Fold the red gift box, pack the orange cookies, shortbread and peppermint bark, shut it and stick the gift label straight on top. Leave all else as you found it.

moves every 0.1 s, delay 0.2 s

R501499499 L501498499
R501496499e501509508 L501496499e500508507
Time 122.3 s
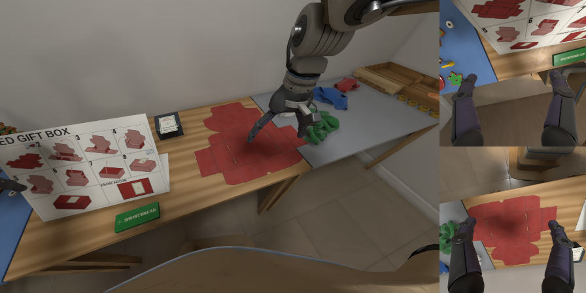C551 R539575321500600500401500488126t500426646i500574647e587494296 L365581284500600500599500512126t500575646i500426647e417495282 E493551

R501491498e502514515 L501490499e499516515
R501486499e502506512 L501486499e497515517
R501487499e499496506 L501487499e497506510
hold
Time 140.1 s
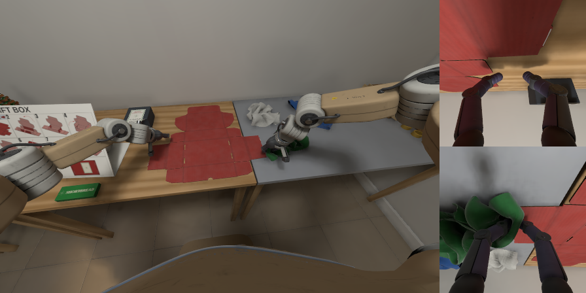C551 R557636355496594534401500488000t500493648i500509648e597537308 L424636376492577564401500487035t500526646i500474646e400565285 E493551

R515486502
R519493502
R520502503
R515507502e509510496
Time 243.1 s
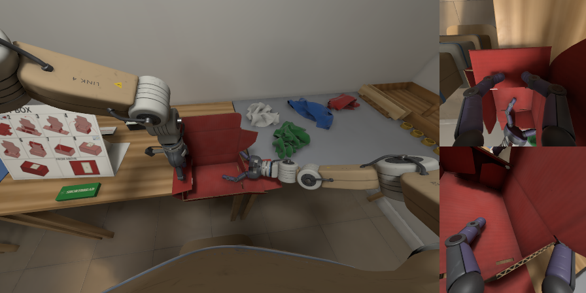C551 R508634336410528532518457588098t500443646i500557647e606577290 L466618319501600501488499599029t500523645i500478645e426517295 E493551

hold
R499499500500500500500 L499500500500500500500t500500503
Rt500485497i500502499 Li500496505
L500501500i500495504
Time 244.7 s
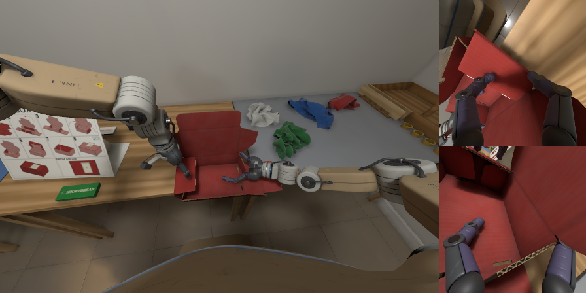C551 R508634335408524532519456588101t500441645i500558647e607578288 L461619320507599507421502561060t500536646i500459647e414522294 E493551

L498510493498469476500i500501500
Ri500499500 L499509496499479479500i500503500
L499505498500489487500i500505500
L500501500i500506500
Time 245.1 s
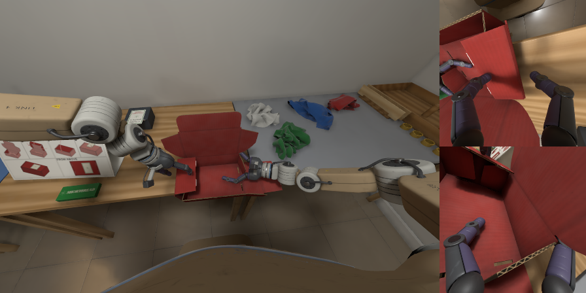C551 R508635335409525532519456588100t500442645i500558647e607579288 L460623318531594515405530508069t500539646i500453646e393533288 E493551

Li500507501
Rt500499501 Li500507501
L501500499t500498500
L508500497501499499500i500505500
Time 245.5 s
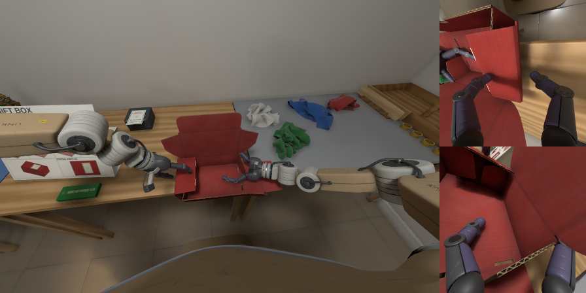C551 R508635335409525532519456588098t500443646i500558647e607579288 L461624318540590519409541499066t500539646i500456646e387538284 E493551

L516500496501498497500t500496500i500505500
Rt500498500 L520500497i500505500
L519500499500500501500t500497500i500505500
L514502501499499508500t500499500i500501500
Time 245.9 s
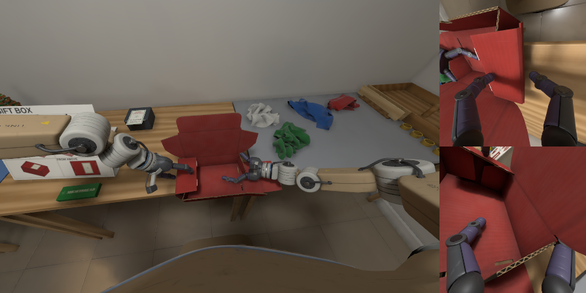C551 R508635335409525532519456588098t500443646i500558647e607579288 L464624317542589520410543498060t500537646i500460646e388539284 E493551

Rt500497499 L509504501498498514500t500488498i500516498
Ri500501500 L505507502498497516500t500478494i500530492
L502510502499497515500t500472491i500542486e541492516
Rt500496500 L499517502498497515500
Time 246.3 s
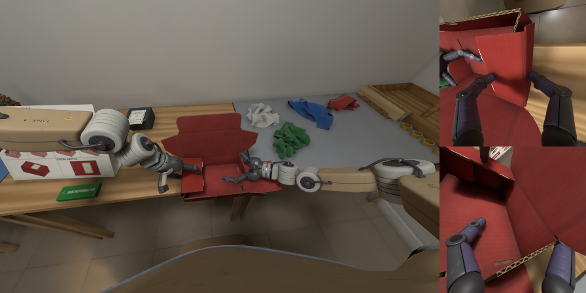C551 R508635335409525532519456588098t500443646i500557647e607579288 L470625317534592519406535496056t500535646i500461647e398538291 E493551

L498522502497497516500t500471490
L496527501497496519500
R500500501500500500500 L500500501500500500500i500540493
Rt500495499 Li500539496
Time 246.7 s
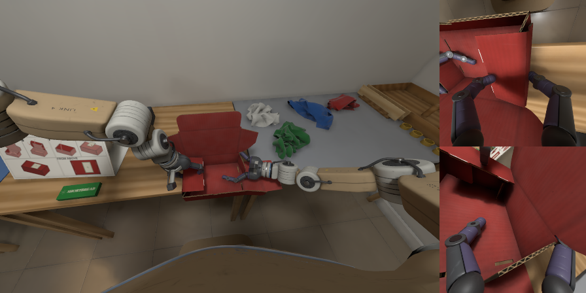C551 R508634336409525532519456588099t500443646i500559647e607579290 L471625319520596518403521493055t500534646i500462640e410533296 E493551

Rt500495499i500499500 Lt500471490i500536493
L501505498500500504500t500473490i500527493
hold
Ri500498501 Lt500473491
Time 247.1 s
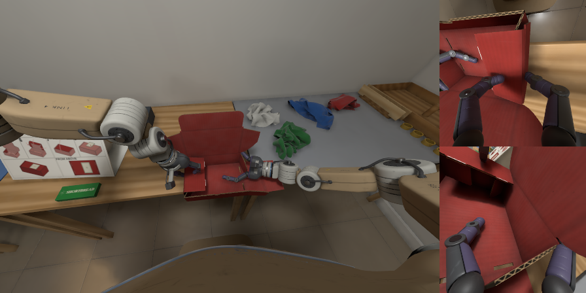C551 R509634336408524532520458588102t500441646i500560646e607579288 L471623318523596518403525493033t500528645i500478640e408533294 E493551

Ri500498501 L499505498500501498500t500474491i500526494
R498504498i500497501 L496500496503504483500t500482494i500516498
R498507498 L492495494506507469500t500493499i500502504e423528462
L487494493509508464500t500502501i500489505
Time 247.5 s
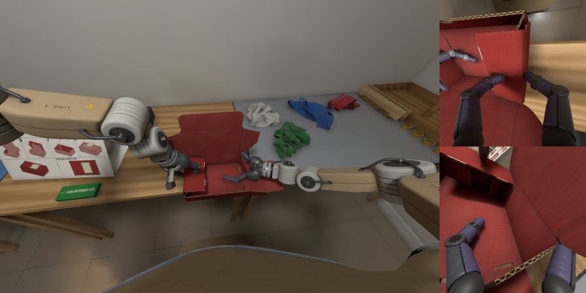C551 R508634336408523532520457588102t500441646i500559646e607579288 L471623318524595518403525493032t500528645i500479641e406533294 E493551

Rt500497500i500497501 L484496494510507467500i500484506
R499507498 L478501495508505476500i500489503
Ri500496501 L473505496506503484500
L474507497504502492500
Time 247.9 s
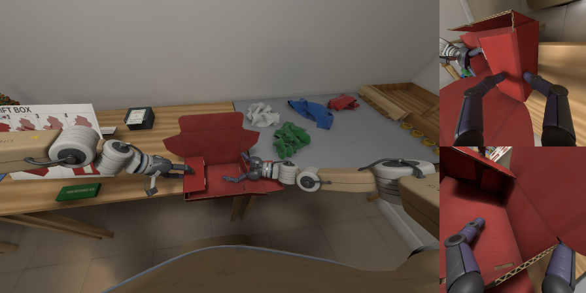C551 R508634336408523531519458589101t500442646i500559646e607579288 L468621316563574522423564506036t500529646i500476646e379546276 E493551

L479507497
L487504498t500499500
Ri500496501
Ri500495501 Li500501500
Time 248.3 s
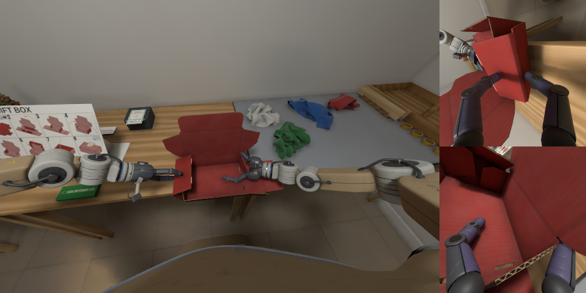C551 R508634336408523531519458589100t500442646i500559646e607579288 L458624315574563524433574513041t500530646i500472647e370551265 E493551

hold
hold
L500499498500501501500t500501500i500500499
L500494488500507504500t500513500i500486500
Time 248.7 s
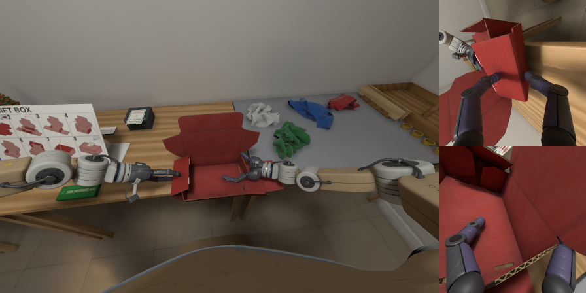C551 R508634336408523531519458589100t500442646i500558646e606579288 L456624315574563524434574513040t500529646i500472647e369551264 E493551

L501490476499515509500i500484499
Rt500496499 L502489471500519513500i500488500e506475514
L504493471501519516500i500496500
L505497474502518518500
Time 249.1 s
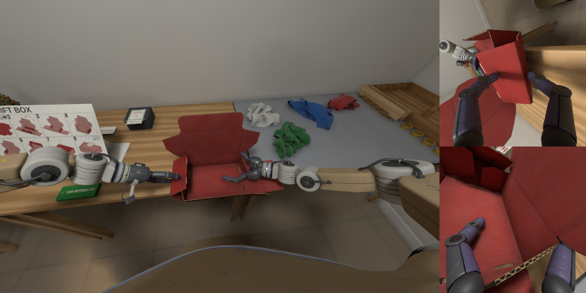C551 R508634336408523531519458589099t500442646i500558646e607579288 L457622310572567517431570519058t500538646i500463647e369548265 E493551

Ri500496502 L506501476503517520500
L507503478504516522500
L507504480505514522500
L508506485507508523500
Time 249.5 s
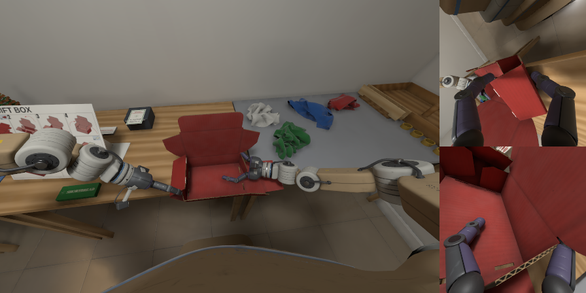C551 R508634336408523531520458589100t500442646i500558646e606579288 L458621300557582503424551539066t500541646i500459647e375539273 E493551

L508508490510502524500
Rt500497500 L509509494512498524500
L509509498512497522500
Ri500494501 L506505507509497514500
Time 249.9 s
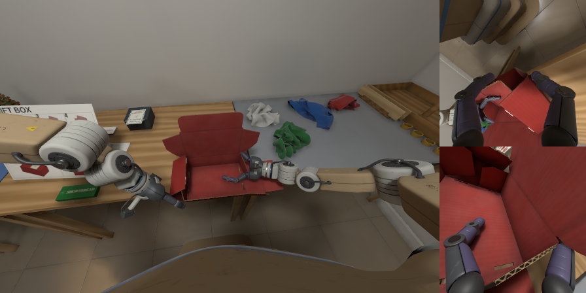C551 R508634336408523532520458589101t500441646i500559647e606579288 L460625293528596506417521552066t500542646i500459647e393532287 E493551

L502502515e520495505
Rt500497500 L499500518
L501499517
L507498511
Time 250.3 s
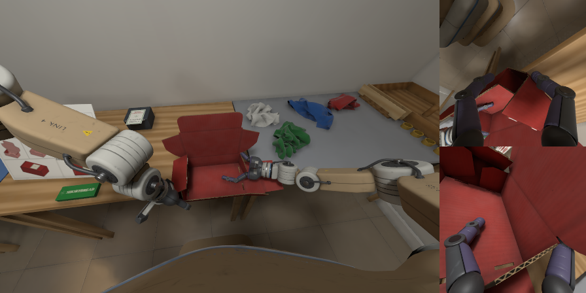C551 R508634336408523532520458589100t500442646i500558647e606579288 L462627296508598518414497551066t500542646i500459647e413529295 E493551

L512498506i500501500
Rt500497500 L514499502
L515499501
Ri500497500 L514499501t500499500
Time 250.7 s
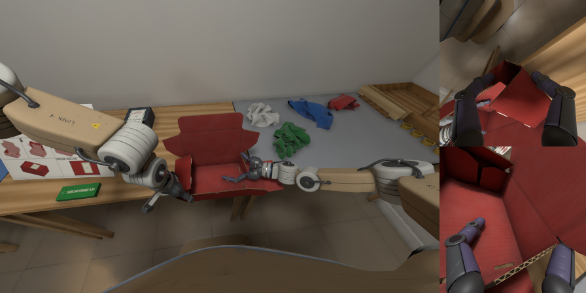C551 R508635336408523531520458589099t500442646i500557647e606579288 L465627302507598518414497551067t500542646i500458647e416529296 E493551

L513499501
L510499501i500501500
L508499500
Rt500496500i500498501 Lt500498500
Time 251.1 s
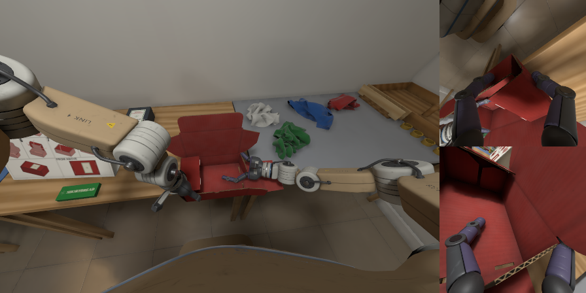C551 R508635336408523531520458589098t500442646i500557646e606579288 L471627302507598518414497551067t500542646i500459647e421530297 E493551

hold
Li500501500
Rt500495499i500498501
L499499499499501498500
L497495499492503488500
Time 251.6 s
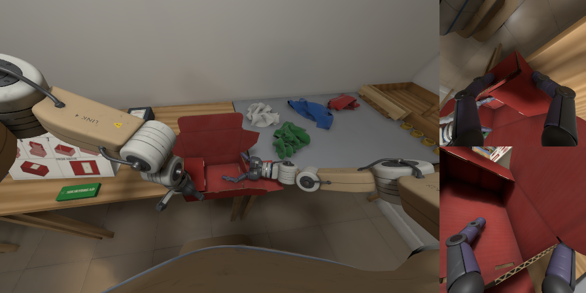C551 R508635336408523531519458589099t500442647i500558646e606579288 L473627303507598518414497551066t500542646i500459647e423530297 E493551

Rt500495499 L494490499486505478500t500498500
L491487501482506471500
L491488504482504471500t500494499i500507499e438519475
L492490510487493473500t500484498i500523496e450520474
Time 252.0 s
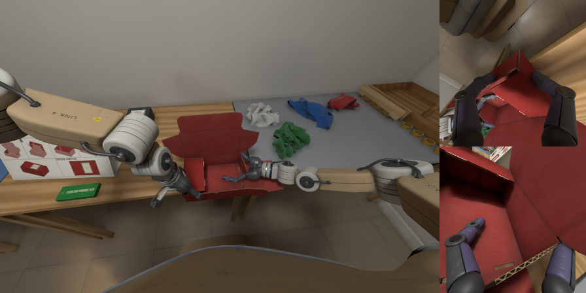C551 R508635336408523531520458589100t500442646i500558646e606579288 L472626302522597508416515553066t500542646i500459647e408532294 E493551

L494494515492480478500t500481497i500527494
Rt500495499 L496498519496468487500i500521495
Rt500495500 L499501522499462497500t500501501i500489503
L503502523500464507500t500506502
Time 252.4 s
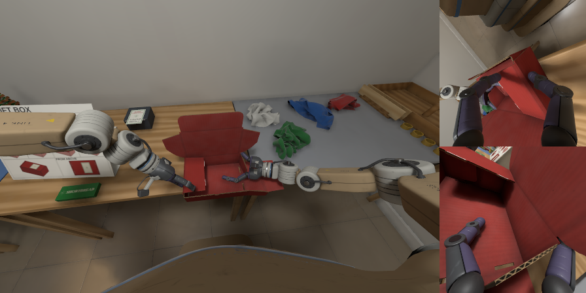C551 R508634336408523531520458589100t500442646i500558646e607579288 L470622305555583495425552539040t500534645i500477644e387540284 E493551

Rt500494500 L506503521499471514500t500509502
L506504515499481520500t500505501e549481531
Rt500494499 L505503510499491523500t500500501i500499500e558476531
Ri500497502 L503506505499498521500t500499499i500503499
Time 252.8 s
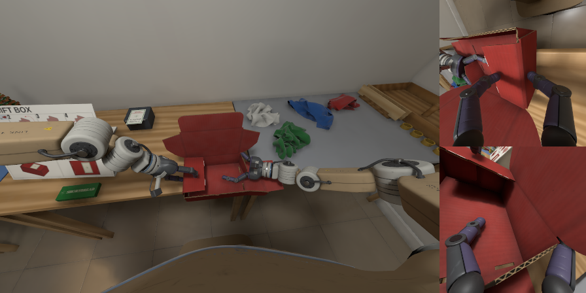C551 R508634336408523531519458589100t500442646i500558646e607579288 L470623315547586519412548499051t500536646i500468647e389542285 E493551

L502510502499501517500t500493498i500510498
L501513500498501514500t500493498i500510498
Ri500495501 L500514499498499513500t500493499
L499513498498498514500i500507499
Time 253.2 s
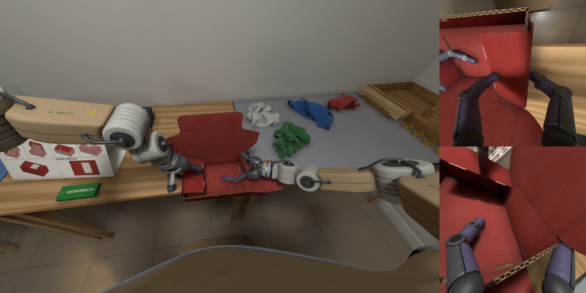C551 R508634336408523531520458589101t500442646i500559647e606579288 L471626318521596519403523492051t500537646i500469646e408536294 E493551

L496513498498498515500
L494515497498498515500
L492516497498498513500
Ri500496500 L490516496498499511500
